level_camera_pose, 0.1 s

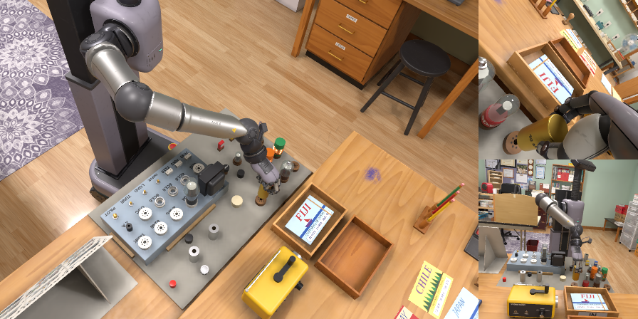R 183 968 576, -1 100 0, 75 1 -66, 27, tips 12 19 104, 20 59 105, 5 58 105, -8 35 48. Base. Camera 1089, 9 82 56, 99 -11 0
R546742394499600500575501434027t500500500i500500500m500500500r500500500 B500500500

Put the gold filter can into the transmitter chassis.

R545733394500600500575500434012t503525492i498486496m500490496
